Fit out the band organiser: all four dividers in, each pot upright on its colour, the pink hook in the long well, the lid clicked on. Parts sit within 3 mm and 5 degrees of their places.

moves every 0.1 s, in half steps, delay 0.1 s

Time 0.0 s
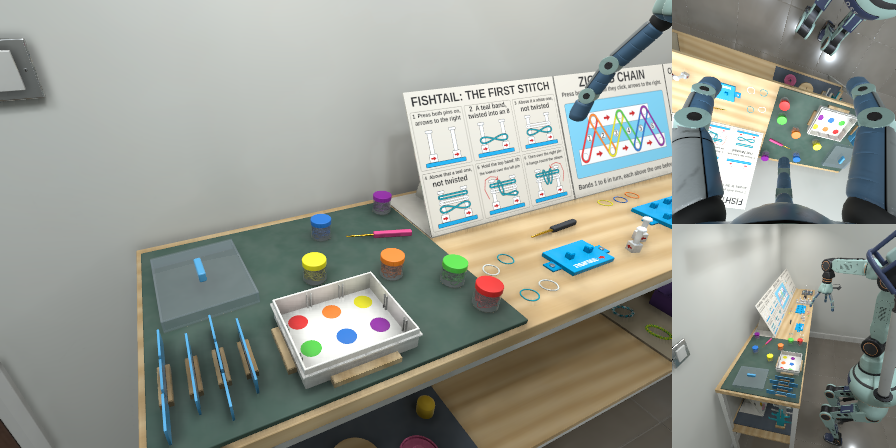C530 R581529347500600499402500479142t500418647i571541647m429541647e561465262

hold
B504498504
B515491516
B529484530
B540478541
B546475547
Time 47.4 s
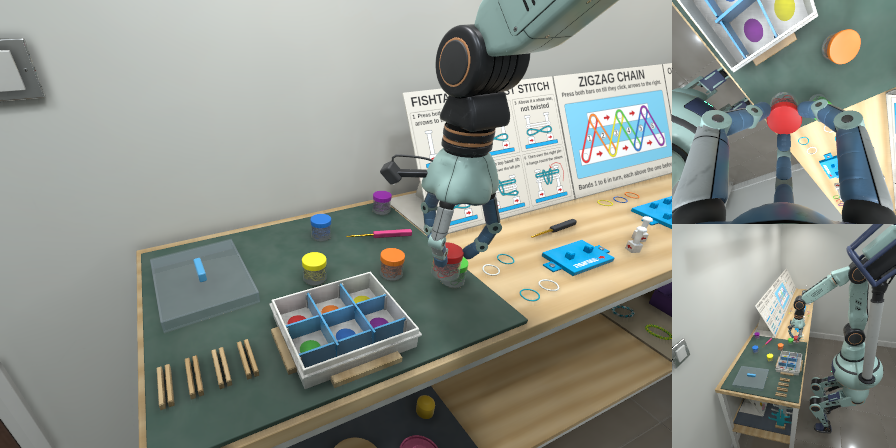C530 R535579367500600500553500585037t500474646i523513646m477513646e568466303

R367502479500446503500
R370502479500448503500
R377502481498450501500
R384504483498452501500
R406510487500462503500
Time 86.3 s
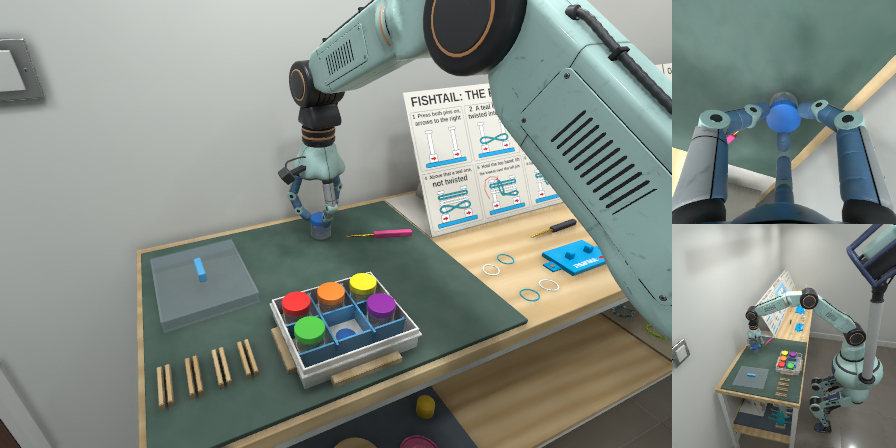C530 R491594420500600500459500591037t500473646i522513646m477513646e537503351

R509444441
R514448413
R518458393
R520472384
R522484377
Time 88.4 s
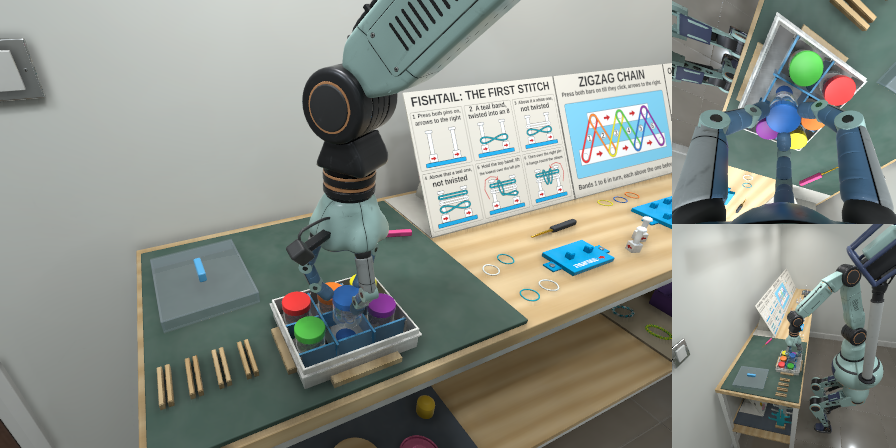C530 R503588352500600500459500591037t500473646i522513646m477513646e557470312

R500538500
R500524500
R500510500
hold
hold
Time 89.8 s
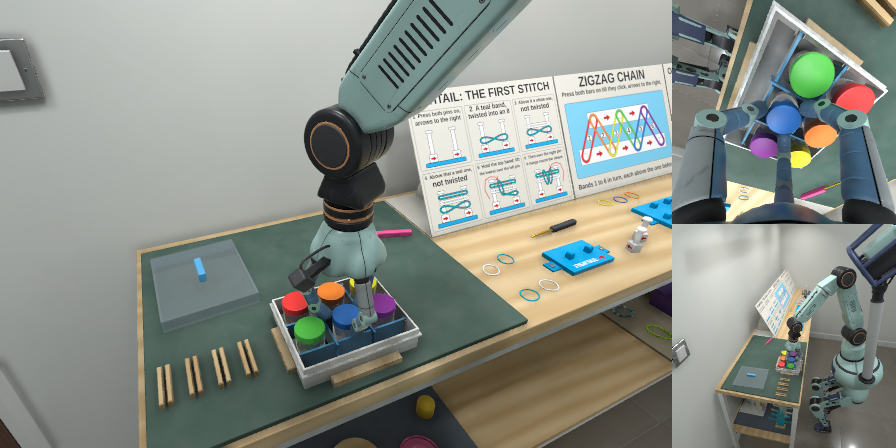C530 R503596352500600500459500591043t500470646i525515646m474515646e553472315

R500472500t500499501m499501501
R500466500
R500472500
R500482500
hold
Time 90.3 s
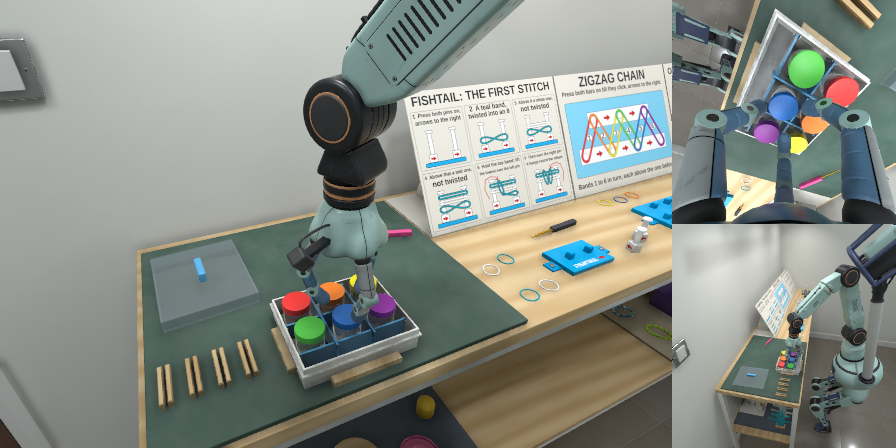C530 R503589352500600500459500591047t500469647i527516646m473516647e557470312

R500498500
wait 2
Rt500497500i503502501m498501500
Rt500485503i513508504m487507503
Rt500470504i528516504m472516503
Rt500457500i535520500m464521500
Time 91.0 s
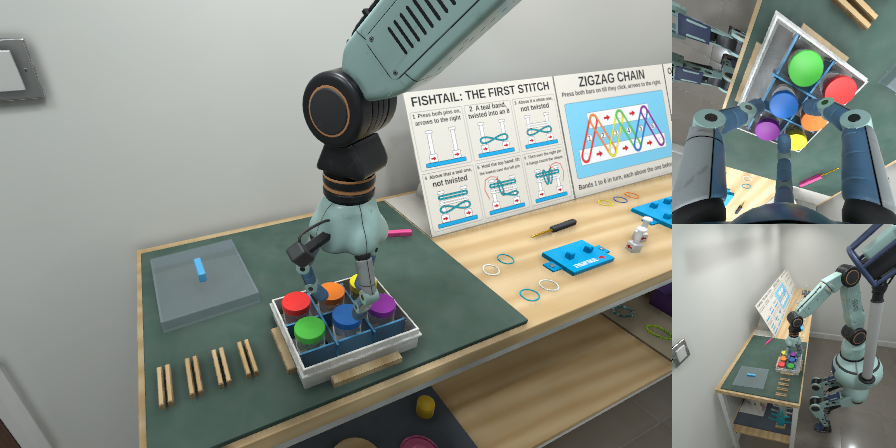C530 R503588352500600500459500591056t500464648i531518648m469518648e557470311

Rt500468497i531518496m469518496
Rt500481496
Rt500492497
hold
hold
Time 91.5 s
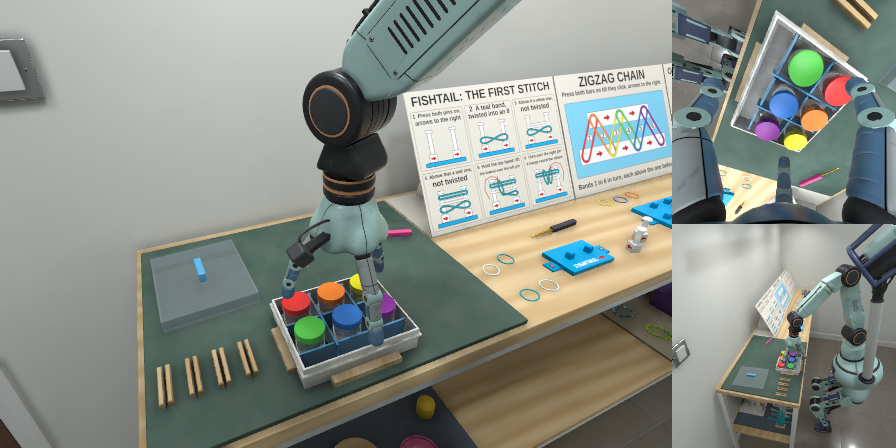C530 R503588352500600500459500591142t500419647i570541647m430541647e557470311

hold
R499500508500490500500t500513500i489494500m511494500
R502500520500476500500
R502500536500456500500t500511500i490494500m510494500
R504500547500440500500t500507500i491494500m509494500
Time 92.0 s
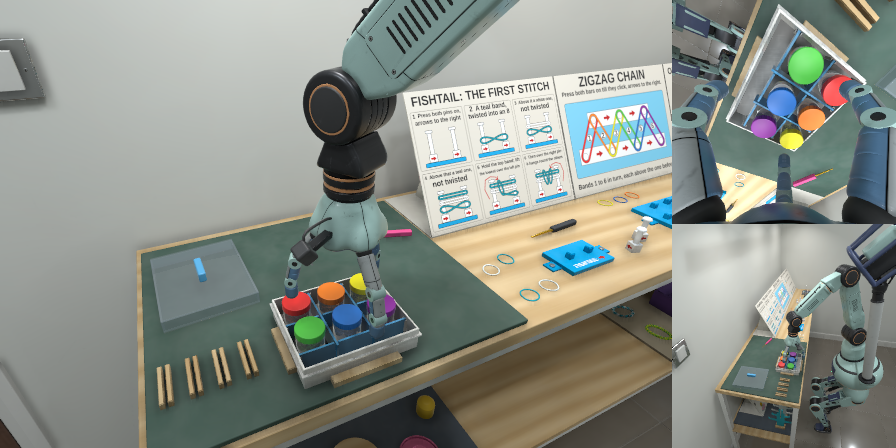C530 R503588354500600500451500587127t500428647i562536647m438536647e557470312

R505500557502430499500t500505500i490494500m510494500
R505500560502426499500t500505500i490494500m510494500
R505502560500426500500t500506500i490495500m510494500
R505502560500426500500t500508500i490494500m510494500
R505502560502426499500t500508500i490494500m510494499
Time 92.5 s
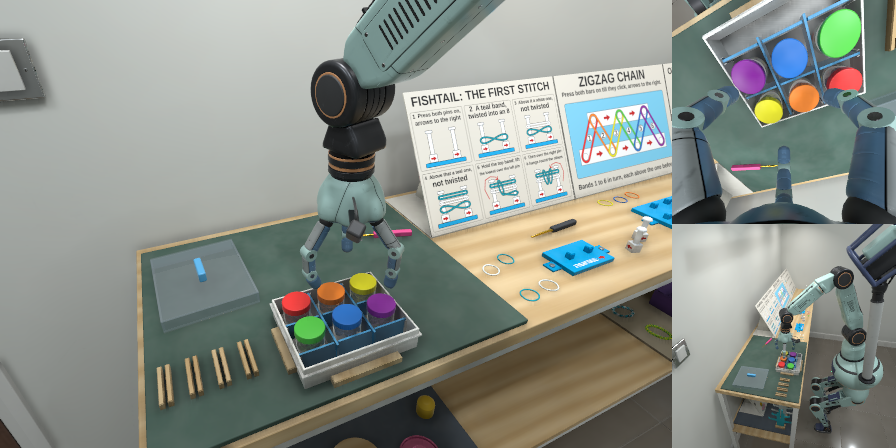C530 R504588369500600499408500540099t500438647i548528647m452527647e553473319

R505500560502426499500t500509500i490494496m510494495
R505500560502426499500t500509500i490494491m510494491
R505500560502426499500t500509500i489494487m511494488
R505500560503426500500t500511495i490495490m510495491
R505500560503424500500t500512491i491495495m509495495
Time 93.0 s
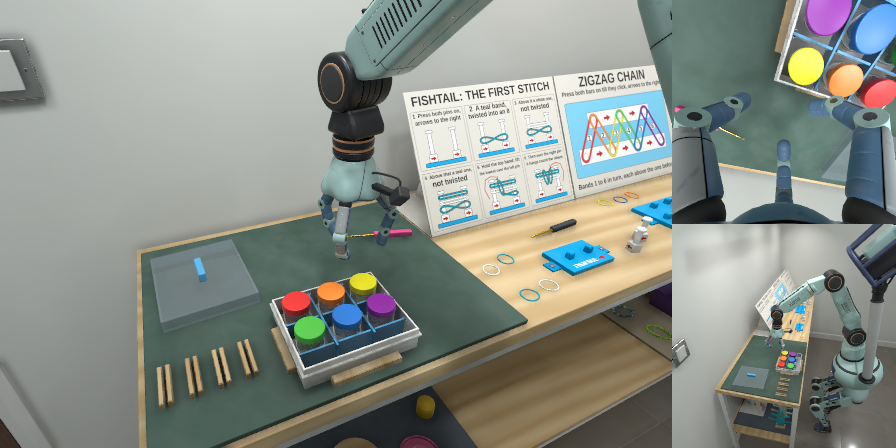C530 R505588386500600499404500471063t500452647i531518638m469517638e550478328

R506502559502424499500t500512488i491495498m508495498
R505502560500426500500t500512491i490494499m510494499
R505500560500426500500t500509495i495497500m505497500
R505500560502426499500t500506498i496497500m504497500
R503500558503426500500t500505499m502499500
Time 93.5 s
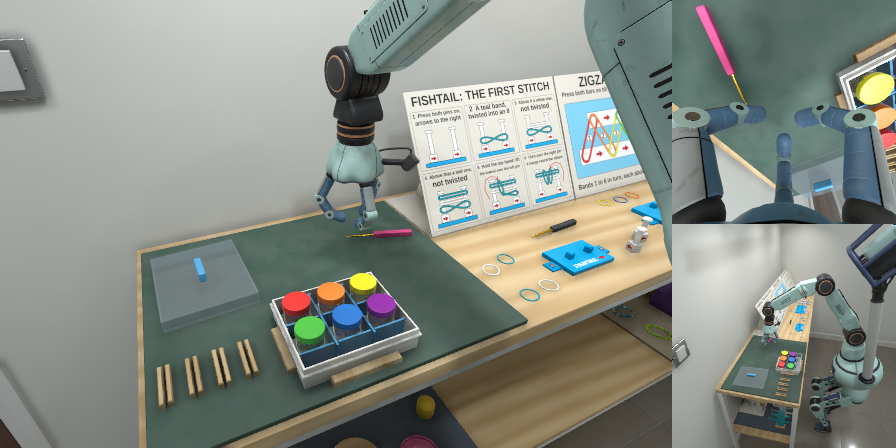C530 R506588402500600499447499415030t500471633i518510633m483510633e548485337

R505502557500430500500t500504500
R504506550500438500500t500506500
R503512540503450500500t500503500i498499499m502499499
R501524523503470500500t500504498i495497497m505497497
R501534510500488500500t500501499i499500499m501499499
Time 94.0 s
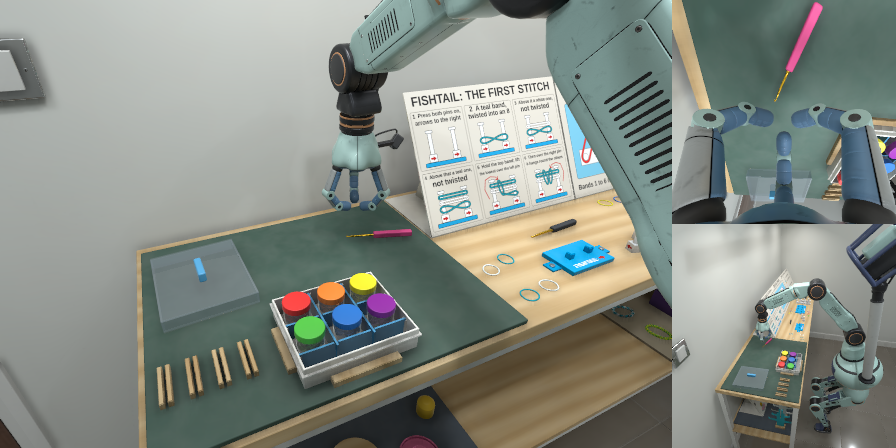C530 R507590417500600500505500400022t500479633i515509633m485509633e546493346

R500532503500496500500t500503499i497499499m503499499
R500524500t500500501i501501501m499501501
Rt500502499i498499499m502499499
R500504500t500501501i503501502m497501502
hold
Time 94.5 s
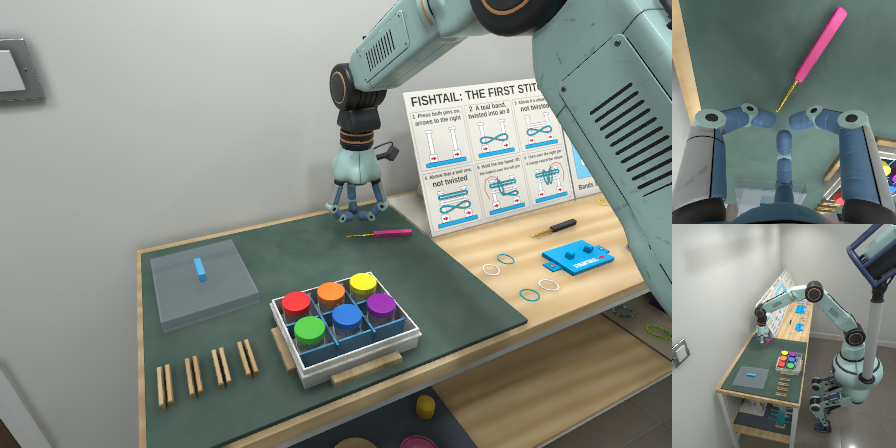C530 R508597418500600500512500401016t500481632i513507631m487507631e545496348

hold
R500510500i501501500m499501500
R500522500
R500532500
R500534500
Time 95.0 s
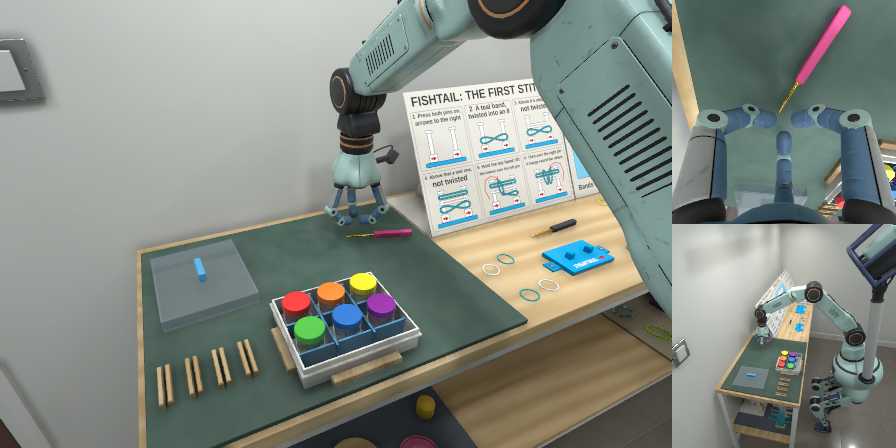C530 R508599418500600500512500401019t500482633i515509633m485509632e544496349

R500530500
R502528499
R500522500
R500516500
R500508500
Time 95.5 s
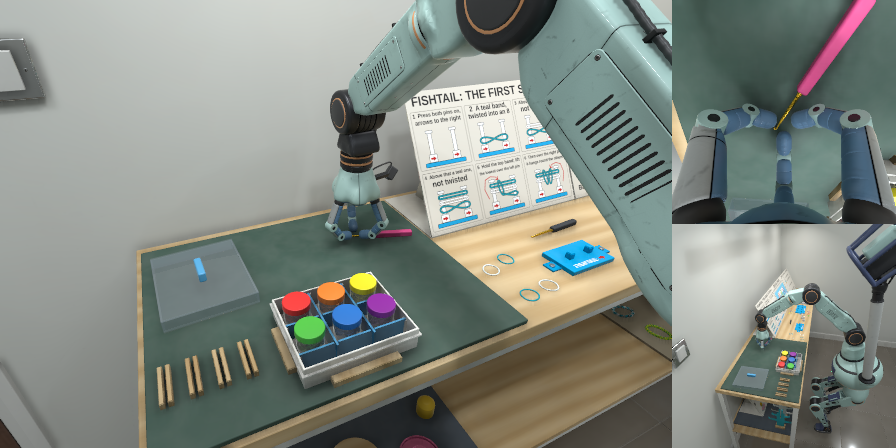C530 R508607418500600500512500401019t500482633i515509632m485509632e543500351

hold
hold
Rt500505500i496498500m504498500
hold
Rt500505500i496498500m504498500
Rt500504500i496497500m504497500
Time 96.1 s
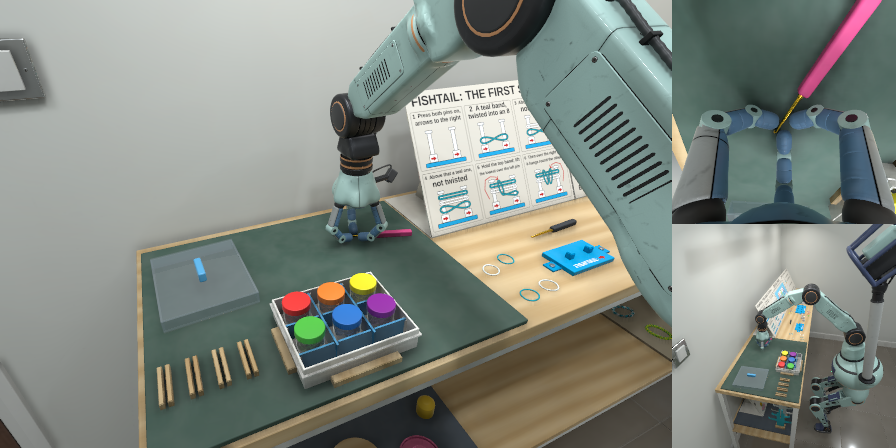C530 R508608418500600500512500401013t500486633i513507633m487507633e543500352

Rt500504500i496497500m504497500
Rt500504500i496497500m504497500
Rt500505500i495498500m504498500
Rt500500499i495497500m505497500
Rt500501498i498498497m503498497
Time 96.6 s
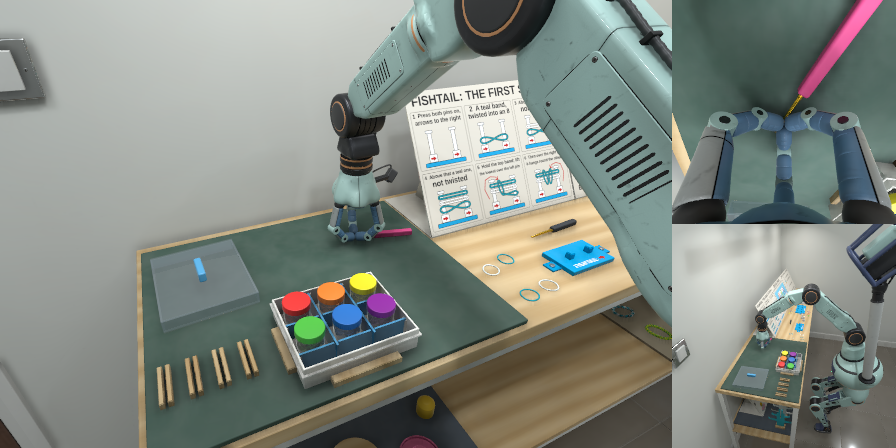C530 R508608418500600500512500401003t500491633i508505634m492505634e543500352

Rt500504497i496497495m505497495
hold
hold
R500492500
R500484500
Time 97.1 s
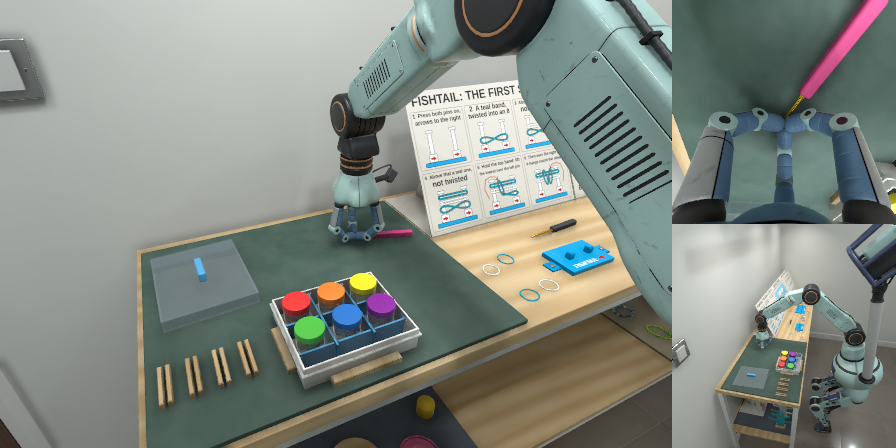C530 R508608418500600500512500401001t500491633i507505633m493505633e543500352

R500476500
R500468500
R500454500
R500442497500502500500
R501442492502508499500
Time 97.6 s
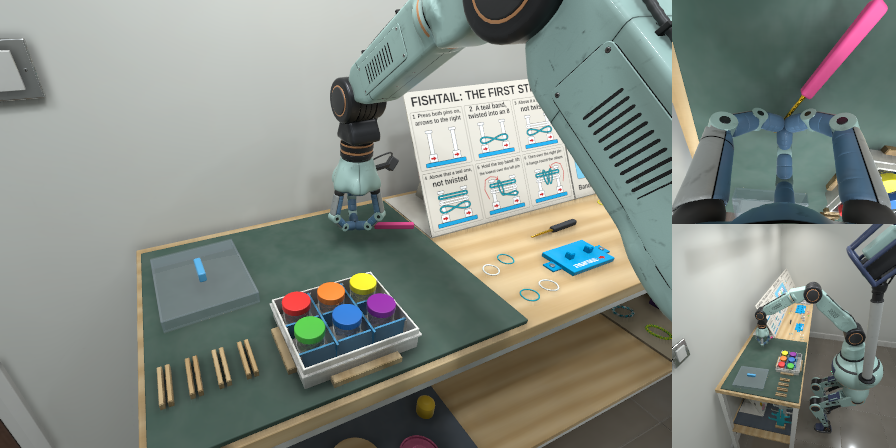C530 R508600418500600500512500401001t500491633i507506633m493505633e544497349

R501452483502518499500
R504466465506540498500
R506478447507562496500
R507484435510572496500
R507488432510576496500
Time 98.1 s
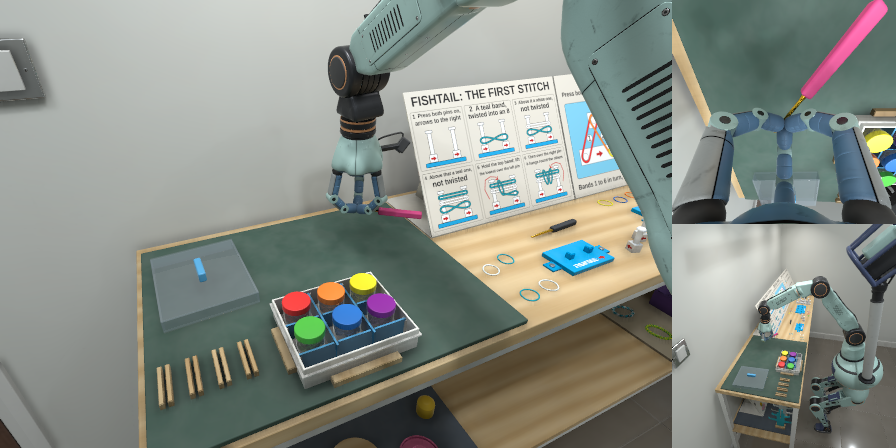C530 R509588409503600505475505403001t500491633i507506633m493505633e548485337

R507488432511576498500
R507488432513576499500
R506488431514576501500
R507488432514576501500
R507488432515578502500
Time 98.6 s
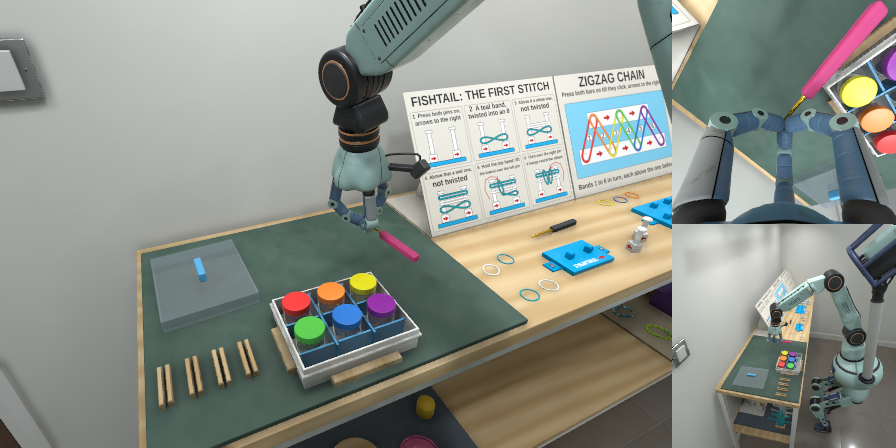C530 R511585392509599513422515439001t500491633i507506633m493505633e551477325

R506488434517576504500
R507488432517574507500
R507488432518574508500
R509488434519574510500
R509488434521574508500
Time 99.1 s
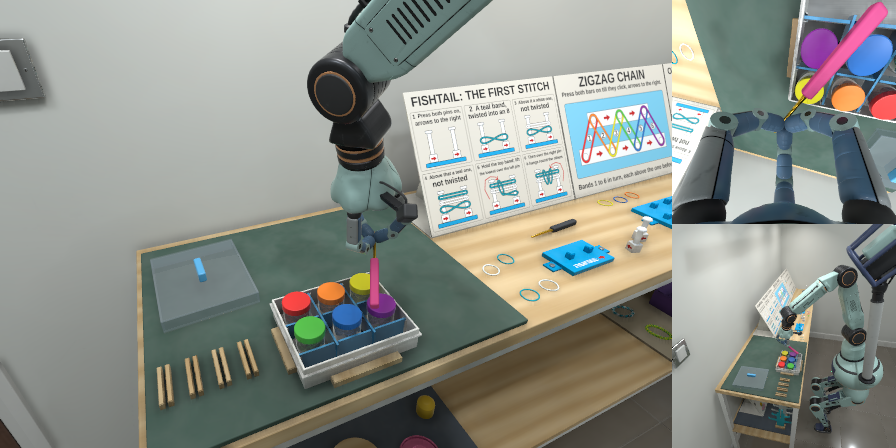C530 R513582374517596520401515508001t500491633i507506633m493505633e557470314

R506488434522574510500
R506488434522574513500
R507490435522570513500
R507492441522566513500
R506502452518554511500
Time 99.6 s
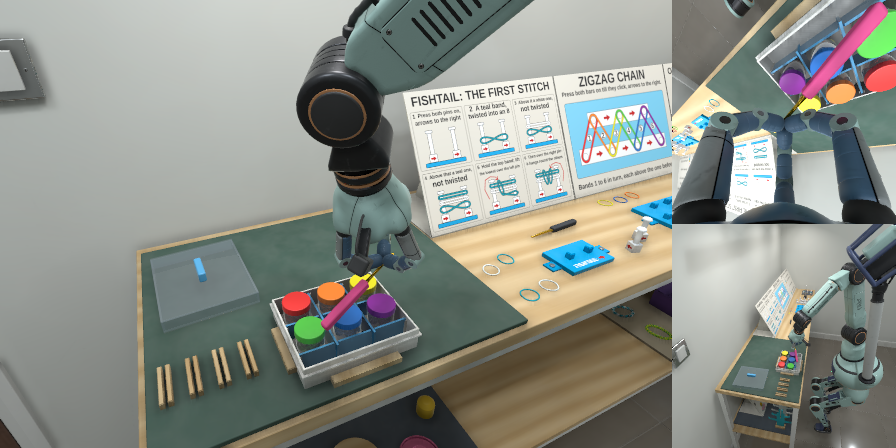C530 R515578355523593528429497570001t500491633i507506633m493505633e563467306

R504512465514538509500
R501518480507522505500
R500520494
R500514500
R500504500498500501500
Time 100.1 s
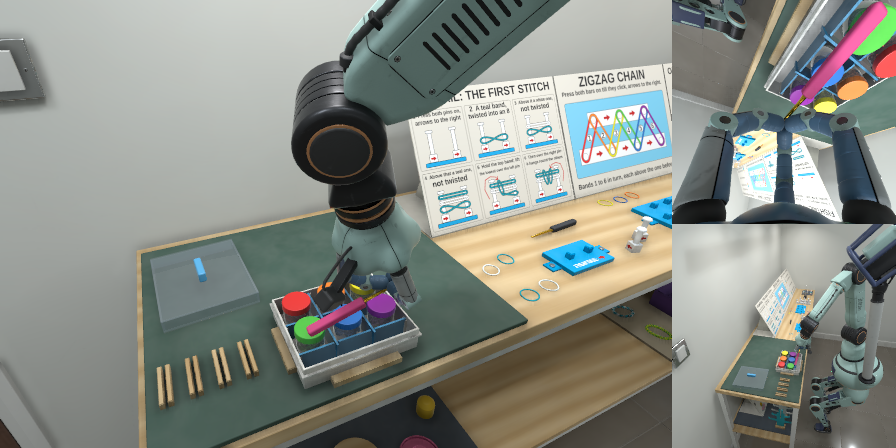C530 R516581347527591531454484587001t500491633i507506633m493505633e563467305

hold
R500500500
R500502500500498500500
R499506498497492500500
R499512498496486501500
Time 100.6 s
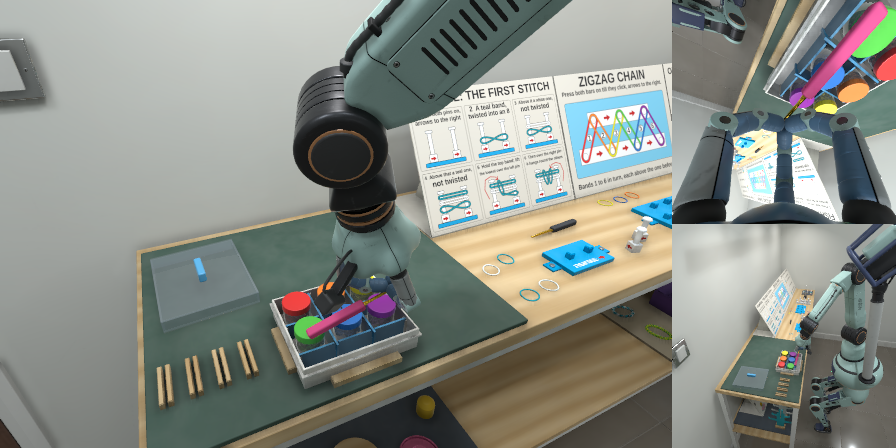C530 R516582347526592530453485587001t500491633i507506633m493505633e563467305

R500520500496486501500
R500526500497490500500
R499534498497494500500
R499538498
R500534500
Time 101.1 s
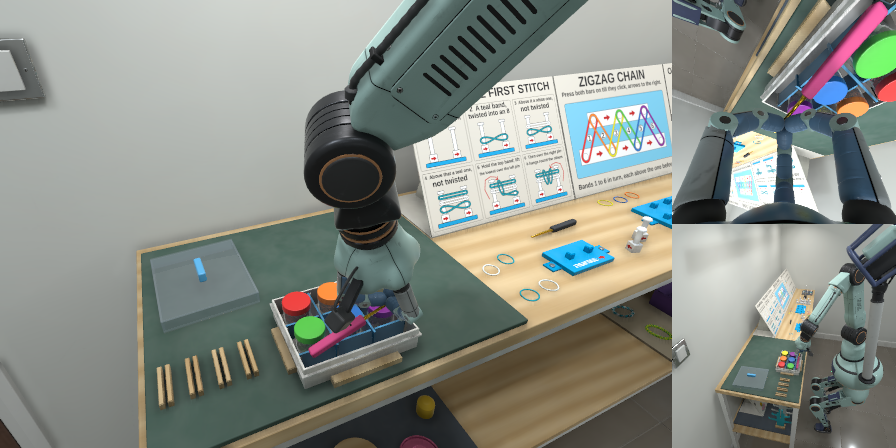C530 R516588347523593529445488582001t500491633i507506633m493505633e560468307

R502528499
R500520500
R500514500
R500508500
hold
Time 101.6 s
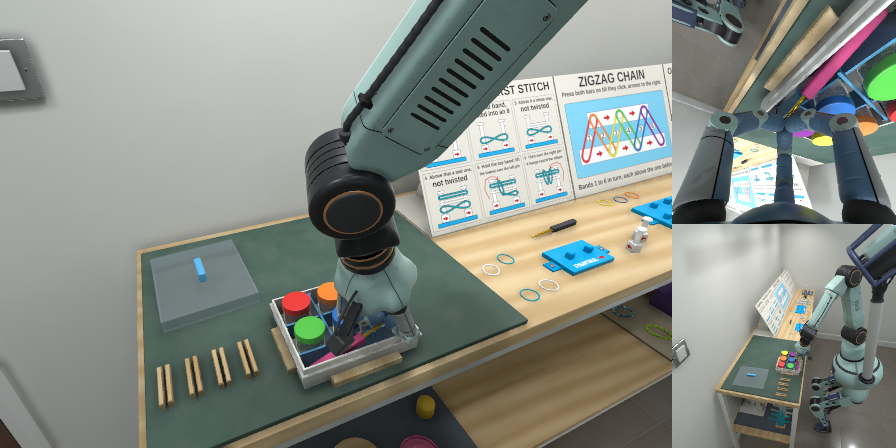C530 R516595347523593529445488582001t500491633i507506633m493505633e555470309

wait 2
Rt500502498i497497497m503498497
Rt500498499i501499498m499500498
Rt500494500i505501499m494502500
Rt500493500i507502500m493503500
Rt500495501i506503501
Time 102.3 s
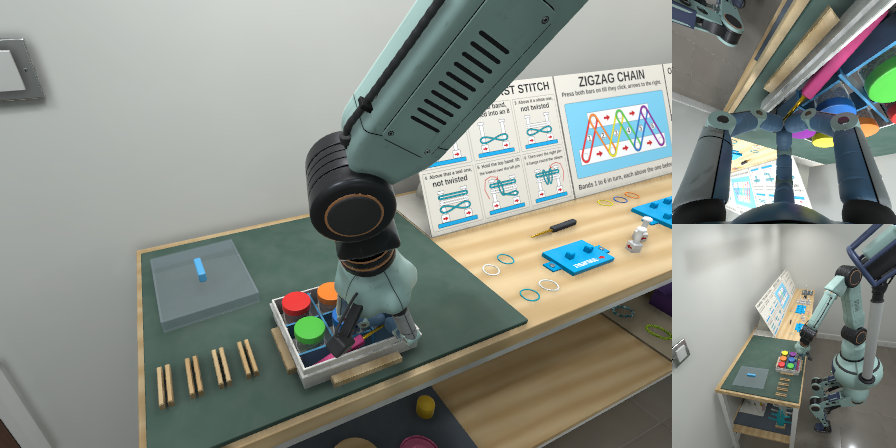C530 R516595347523593529445488582004t500489632i508505632m492505632e555470309

hold
Ri501501500
hold
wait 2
R500484500
R498468501497502503500
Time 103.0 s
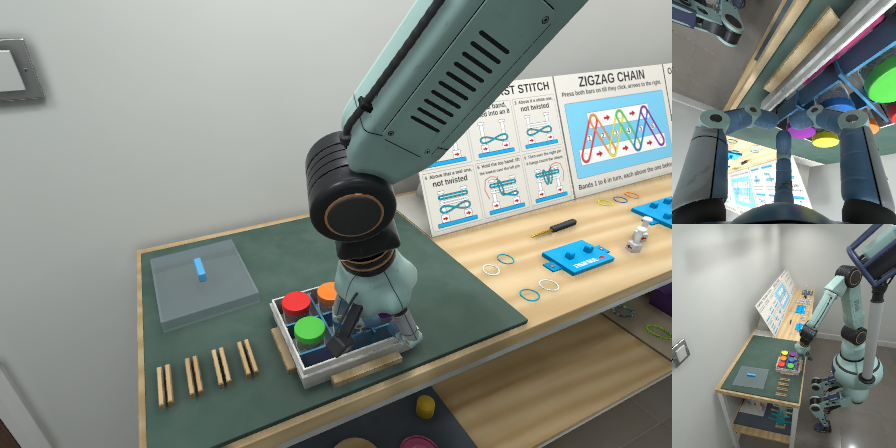C530 R516595347523593529445488582016t500484633i513508632m486507632e555470309

R486462512485508513500
R474462522473512527500
R470470526468514531500
R470480524470514526500
R478494517479510518500
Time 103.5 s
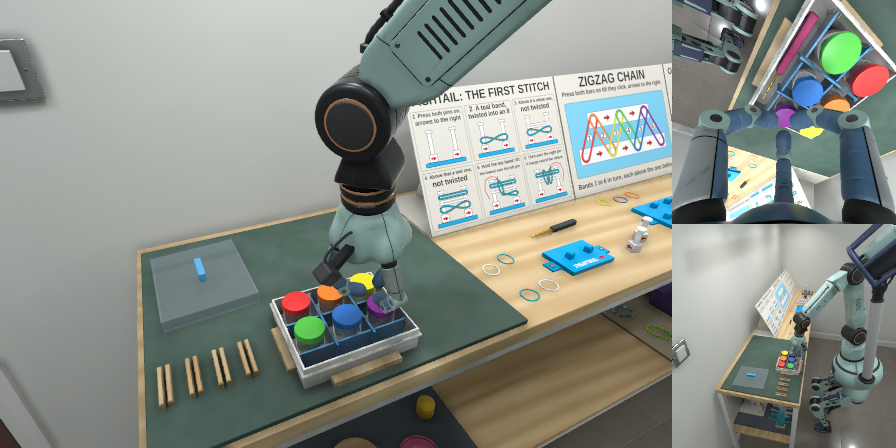C530 R510586351507599509455495589016t500484633i513508632m486507632e562468307

R488502511488506511500
R495504504
hold
hold
hold
hold
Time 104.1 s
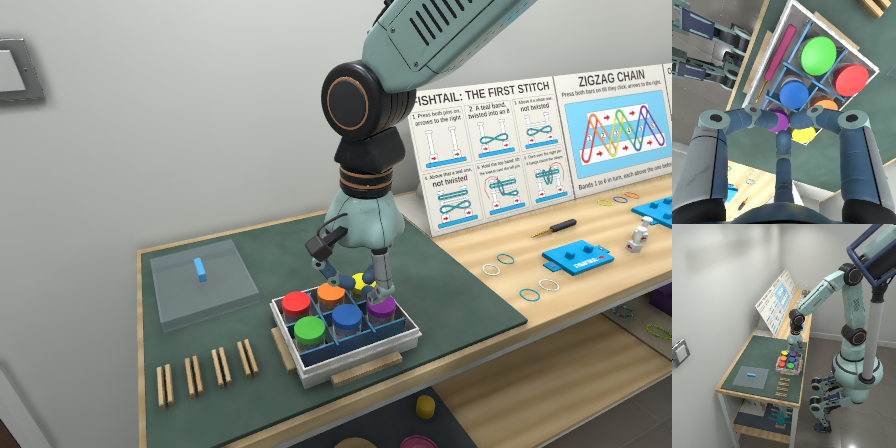C530 R507586353500600500458500591016t500484633i513508632m486507632e561468309

hold
R502500499
hold
R500500497
hold
R500500500
Ri501500501m500501501
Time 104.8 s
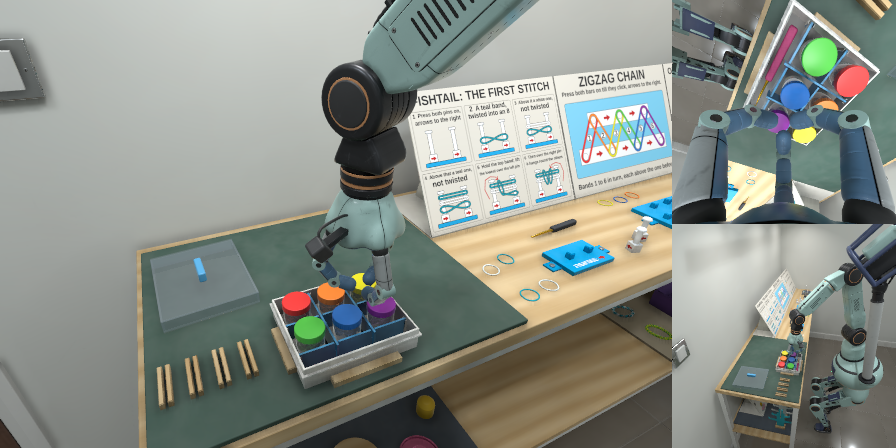C530 R508586352500600500458500591016t500484633i513508632m486507632e561468309

Rt500492506i507504507m493504507
Rt500477513i524514515m476514515
Rt500452515i543524515m457525515
Rt500448507i543525507m457525507
Rt500463501i534520499m466520499
Rt500480497
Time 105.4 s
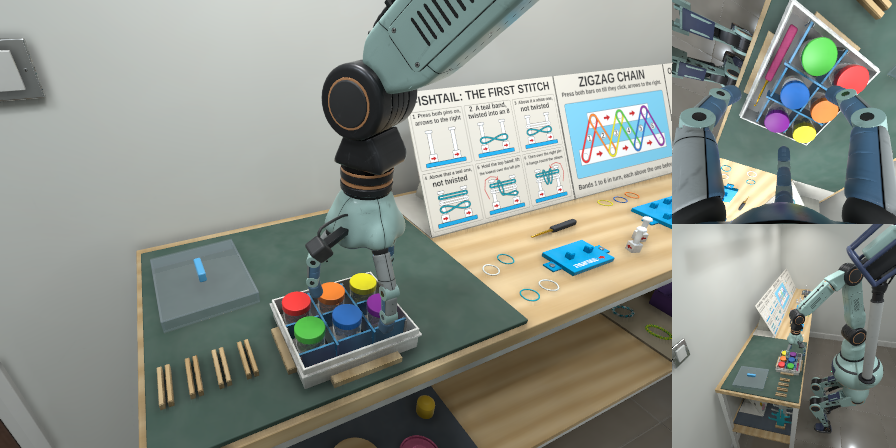C530 R508586352500600500458500591120t500431649i558534650m442533649e561468309

hold
hold
hold
R487500506498508501500t500507500i494496499m506497499
R469500514498520501500t500513500i490494500m510494500
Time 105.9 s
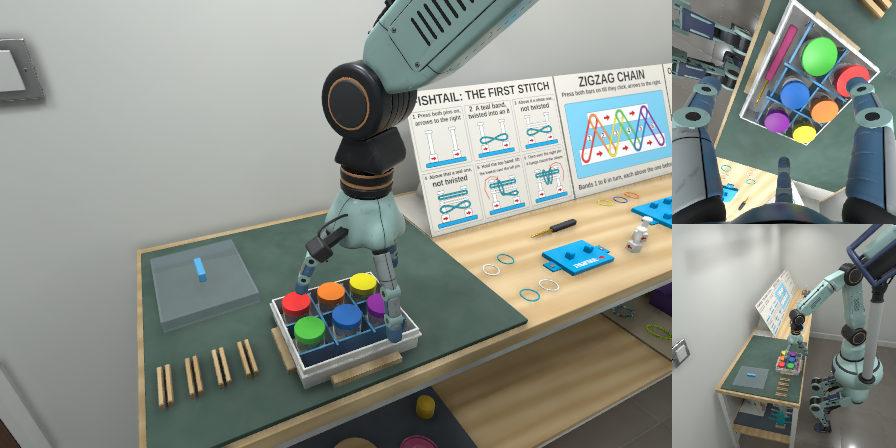C530 R507586352500600500459500591142t500418647i570541647m430541647e561468309

R443500526500538500500i491495499m509494499
R418500540500554500500t500508499i491495499m509494499
R398500547501566502500t500506500i491495500m510494500
R388500551501574502500t500505500i490494500m511494500
R383500555501576502500t500506500i490494500m511494500
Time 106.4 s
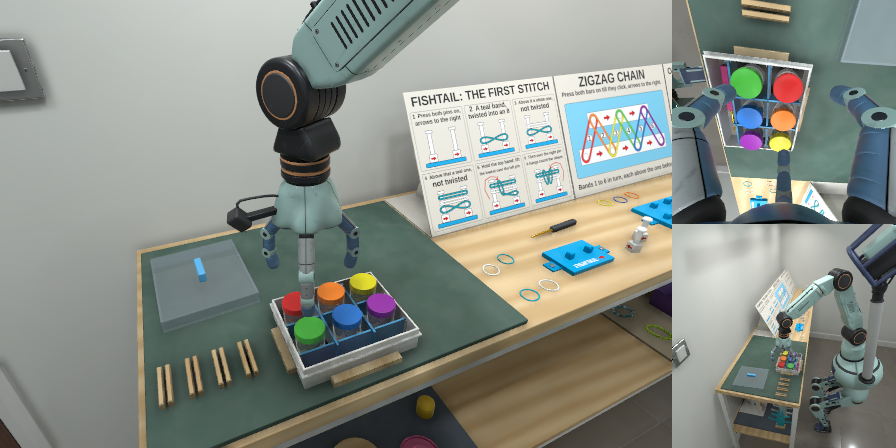C530 R486586362500600500505500600111t500435647i554532647m446531646e549474318

R383500555500576503500t500507500i490494500m511494500
R383500555500576503500t500508500i490494500m511494500
R388500551501574502500t500508500i490494500m511494500
R398500547501568502500t500509500i490494500m510494500
R414502541503556503500t500509500i490494500m510494500
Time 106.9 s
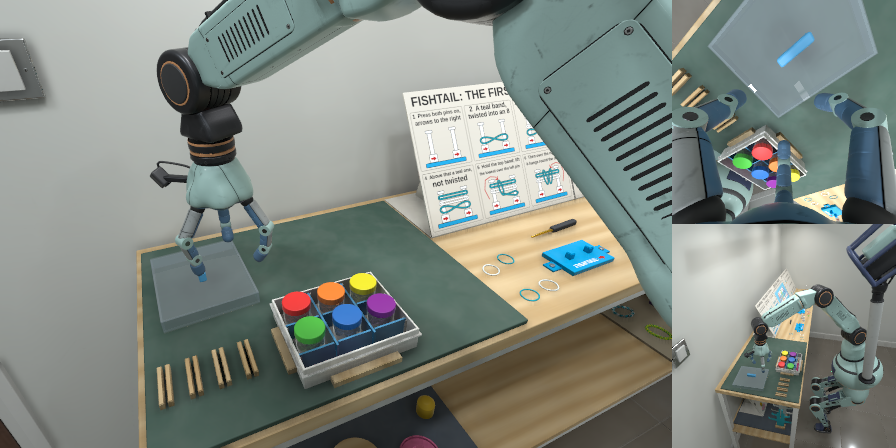C530 R455586376501600500569500572079t500446647i539522647m463522647e526492330

R434510531503544503500t500509500i489494500m510494500
R455518521501530502500t500512500i489494500m510494500
R475524511501516502500t500512500i490494500m506497500
R493524504t500512500i495497500m504498500
R500514500t500513500i496498500m503498500
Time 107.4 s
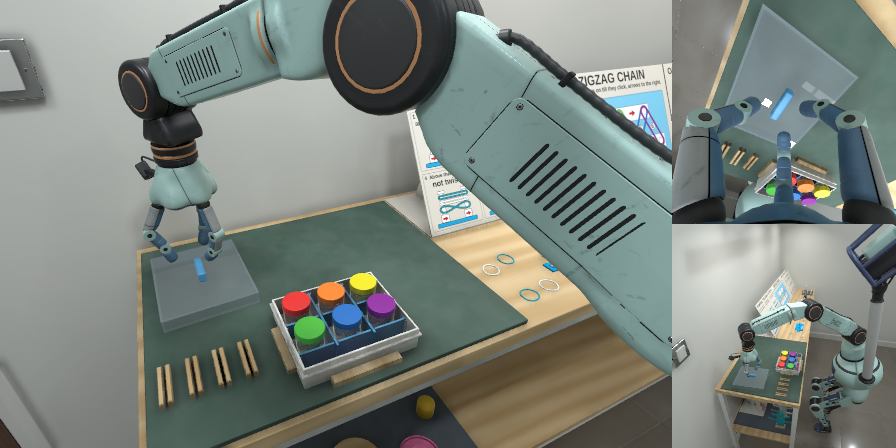C530 R442590382500600500588500548045t500463647i524514647m476514647e514508335

Rt500502499i496498499m503498499
Rt500504498i492495497m509495497
Rt500502499i498499499m501499499
Rt500507499i496498499m503498499
Rt500506499i497498499m503498499
